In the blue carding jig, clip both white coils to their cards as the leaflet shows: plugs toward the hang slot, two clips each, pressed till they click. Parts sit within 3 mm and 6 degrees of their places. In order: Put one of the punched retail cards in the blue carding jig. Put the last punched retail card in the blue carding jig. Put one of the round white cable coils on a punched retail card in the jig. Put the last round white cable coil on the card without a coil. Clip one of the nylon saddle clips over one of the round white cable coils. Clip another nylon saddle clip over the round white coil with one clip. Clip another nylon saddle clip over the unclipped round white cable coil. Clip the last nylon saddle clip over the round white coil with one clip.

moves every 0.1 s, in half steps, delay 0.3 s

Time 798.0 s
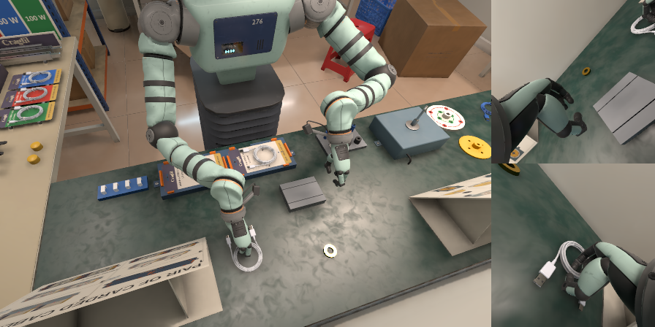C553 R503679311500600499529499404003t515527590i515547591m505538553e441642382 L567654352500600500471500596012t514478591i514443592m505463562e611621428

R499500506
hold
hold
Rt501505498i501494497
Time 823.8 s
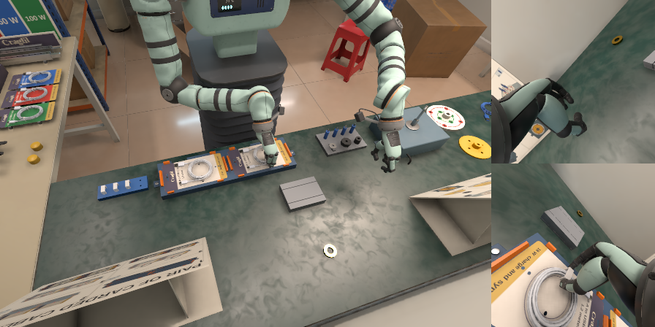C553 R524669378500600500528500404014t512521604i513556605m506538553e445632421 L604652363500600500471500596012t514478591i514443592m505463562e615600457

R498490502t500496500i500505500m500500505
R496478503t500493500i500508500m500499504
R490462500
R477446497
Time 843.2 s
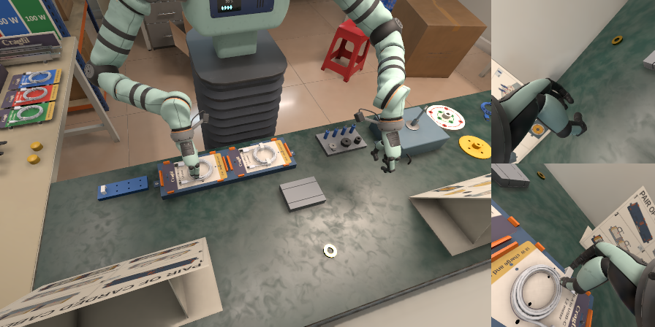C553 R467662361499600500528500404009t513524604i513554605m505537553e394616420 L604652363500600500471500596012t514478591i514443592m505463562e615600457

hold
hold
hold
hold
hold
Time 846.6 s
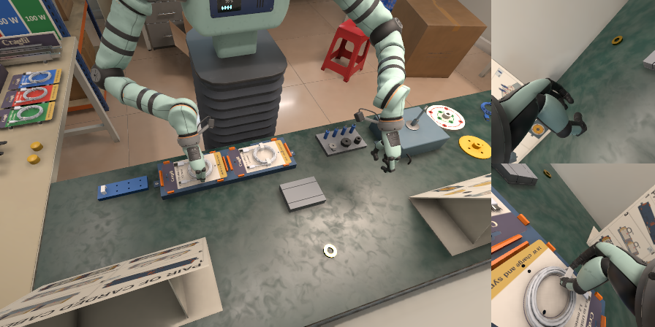C553 R469668361499600500530501405010t513523604i513553605m505537553e397619419 L604652363500600500471500596012t514478591i514443592m505463562e615600457

Rt500499500i500501500
Rt500499500i500502500
Rt500499500i500502500
R498498502t500498500i500503500
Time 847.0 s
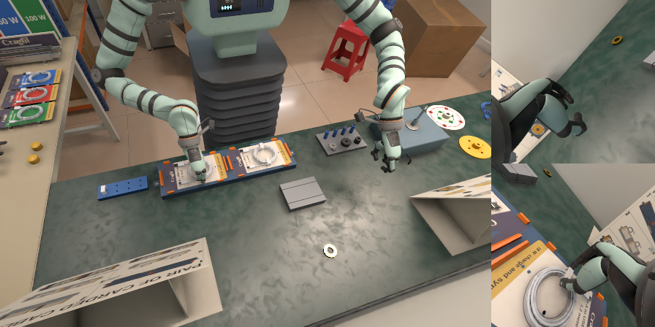C553 R469669361499600500530501405012t513522604i513554605m505537553e398619419 L604652363500600500471500596012t514478591i514443592m505463562e615600457

R498498502t500495500i500506500m500500502
Rt500496500i500505500m500500505
Rt500499500i500501500m500500505
R500488502t500496500i500505500m500500505
R498474502t500493500i500508500m500500502
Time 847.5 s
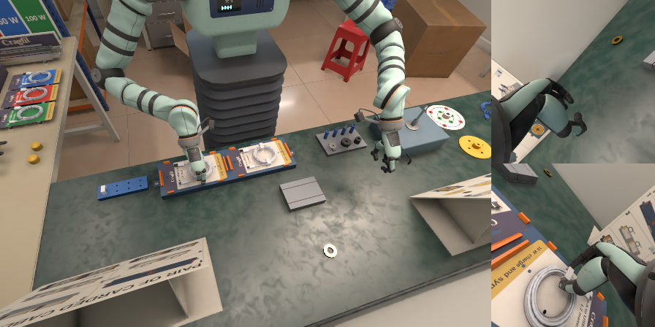C553 R469669361499600500530501405018t513518604i513560605m505537554e398619420 L604652363500600500471500596012t514478591i514443592m505463562e615600457

R486458498i500507500m500500502
R467446497m500499503
R438458493500502498500
R411484489
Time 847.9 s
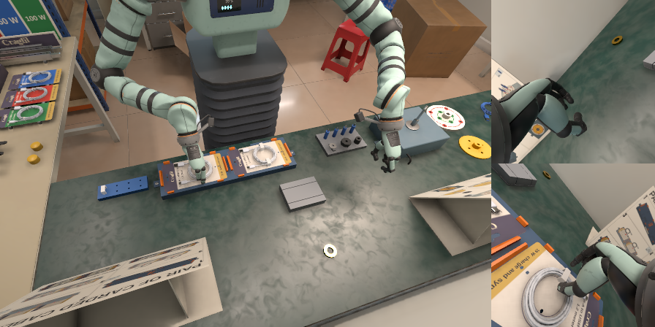C553 R469665361499600500530501405026t513513604i513566605m505537560e397619419 L604652363500600500471500596012t514478591i514443592m505463562e615600457

R397498487e427430515
R393500486
R395500486
R395502486
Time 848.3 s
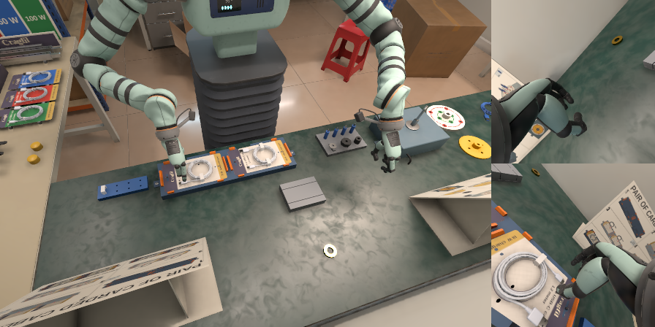C553 R454659359500600500529500404029t513510604i513568605m505536562e386610421 L604652363500600500471500596012t514478591i514443592m505463562e615600457

R395502488
R395500488
R397500487
R397502487
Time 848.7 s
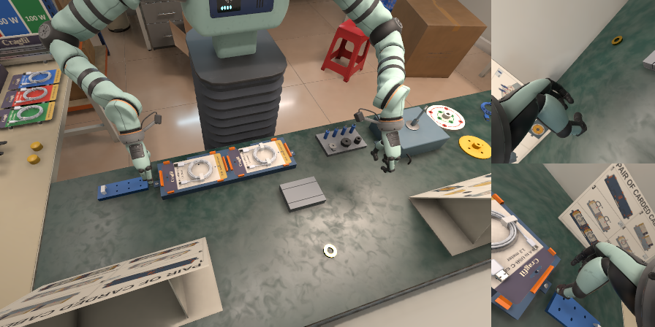C553 R430660355500600500529500404029t513510604i513568605m505536562e373593425 L604652363500600500471500596012t514478591i514443592m505463562e615600457

R403508486
R415518489498502500500
R436520494
R461516498
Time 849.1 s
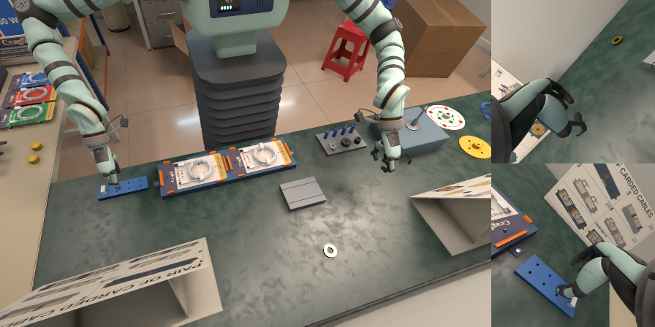C553 R407661352500600500529500404029t513510604i513568605m505536562e367577426 L604652363500600500471500596012t514478591i514443592m505463562e615600457

R480508499
hold
hold
hold
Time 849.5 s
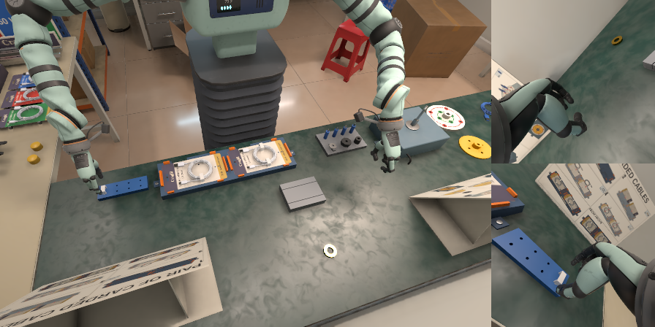C553 R394665350500600500529499404029t513510604i513568605m505536562e366573423 L604652363500600500471500596012t514478591i514443592m505463562e615600457

hold
R502498502
R505498503
hold
hold
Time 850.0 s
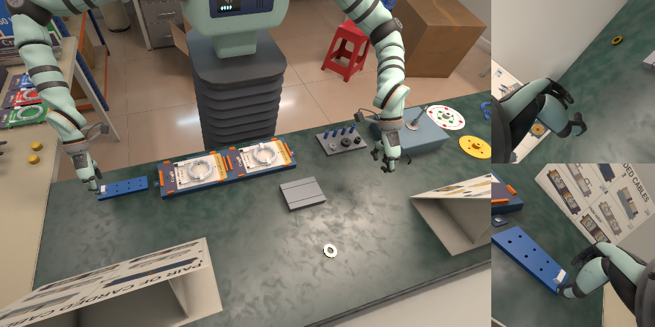C553 R394666350500600500528500404029t513510604i513568605m505536562e366573423 L604652363500600500471500596012t514478591i514443592m505463562e615600457

R500502502t500502500i500499500
R500510500t500507500i500493500
R500516500t500512500i500488500
R500518502t500512500i500488500
